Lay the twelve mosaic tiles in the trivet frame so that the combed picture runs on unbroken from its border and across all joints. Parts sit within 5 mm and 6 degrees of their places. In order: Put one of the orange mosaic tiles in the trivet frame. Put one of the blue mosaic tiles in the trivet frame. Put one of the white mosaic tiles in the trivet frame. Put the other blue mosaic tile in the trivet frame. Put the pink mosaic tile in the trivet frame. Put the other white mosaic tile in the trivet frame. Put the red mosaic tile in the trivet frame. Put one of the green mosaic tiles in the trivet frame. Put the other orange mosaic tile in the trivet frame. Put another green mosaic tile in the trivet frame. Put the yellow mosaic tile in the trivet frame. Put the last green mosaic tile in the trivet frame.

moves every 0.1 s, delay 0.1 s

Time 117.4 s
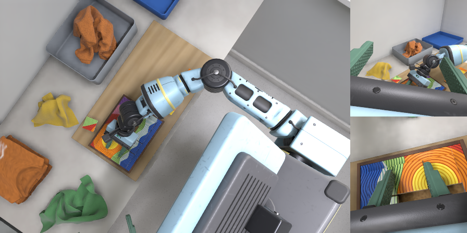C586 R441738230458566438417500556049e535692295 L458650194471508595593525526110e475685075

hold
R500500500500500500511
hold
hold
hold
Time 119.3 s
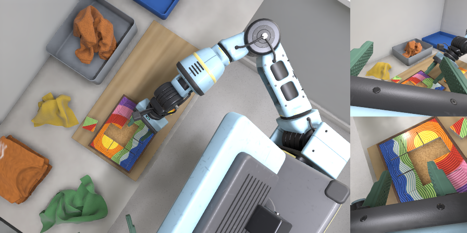C586 R468716251444567452435500576060e561667316 L459650194471507595593525526110e475685075

R540481531501508499500
R540481532500508499500
R540482531500508498500
R539482531501508498500e552497506
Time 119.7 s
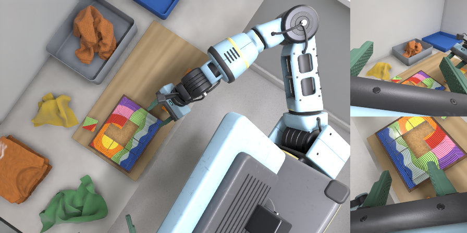C586 R486708264439568459445500583060e584661323 L459650194471507595593525526110e475685075

R539482531501508499500e554500503
R540482531501508499500e555511502
R540482532500508499500e552519499
R540482532500508498500e551523497
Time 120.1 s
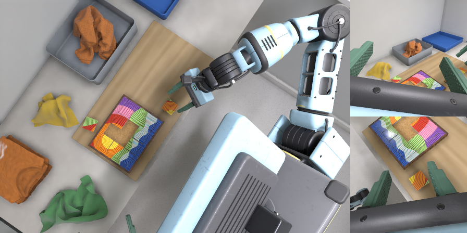C586 R503700277435569468455500589060e607663325 L459650194471507595593525526110e475685075

R540482532501508498500
R539483532501508499500
R536484529501508499500
R531487526501507498500
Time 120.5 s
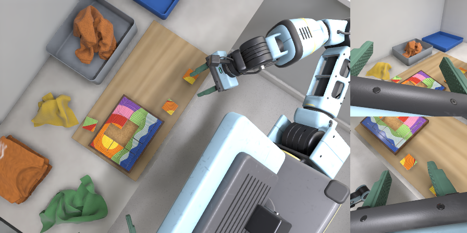C586 R520692290432570476467500594060e628672321 L458650194471507595593525526110e475685075

R522491519500505498500 L500500500
R515493513500504499500
R507497507
R502499502
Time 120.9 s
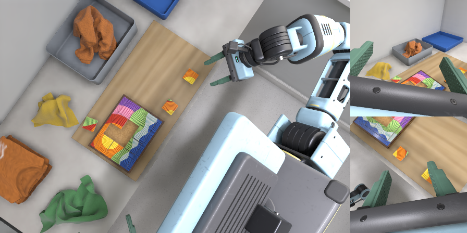C586 R529689297432571482474500597060e638676317 L459650194471508595593525526110e475685075

hold
hold
hold
L497500499500499499500
L493501498501498498500
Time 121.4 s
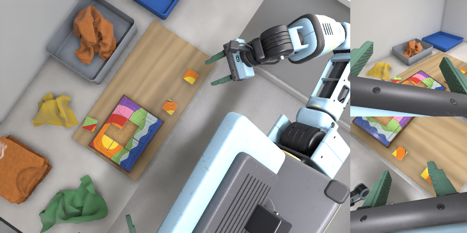C586 R529689297432571482474500597060e639676317 L458650194471508595593525526110e475685075

L487502496502497497500
L482503494502496495500
L477504493502495493500e497514503
L473506492503494492500
